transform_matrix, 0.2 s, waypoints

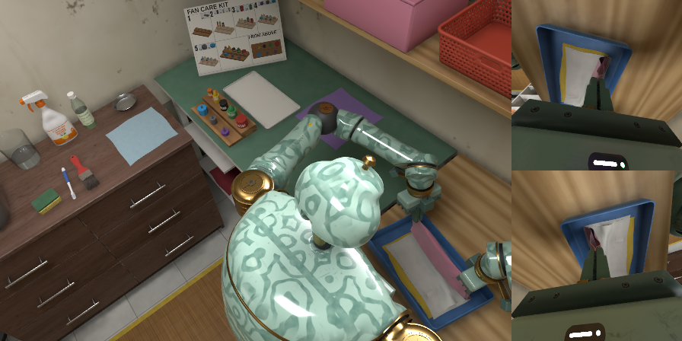R 409 -195 128, 4 14 -99, -97 23 -1, 2. L 464 22 132, -3 -16 -99, 97 -23 1, 2. Base. Camera -168 -288 1237, 27 55 -79, 79 -60 -14
right matrix: -0.222 -0.974 0.041 0.409 -0.964 0.226 0.142 -0.195 -0.147 -0.008 -0.989 0.128; gripper: 0.002
left matrix: 0.228 0.973 -0.026 0.464 0.961 -0.229 -0.155 0.022 -0.157 0.010 -0.988 0.132; gripper: 0.002
base: 0.000 0.000 0.000

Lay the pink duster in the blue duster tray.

right matrix: -0.224 -0.974 0.039 0.393 -0.963 0.227 0.142 -0.192 -0.148 -0.006 -0.989 0.110
left matrix: 0.228 0.973 -0.029 0.447 0.961 -0.230 -0.155 0.026 -0.157 0.008 -0.988 0.113
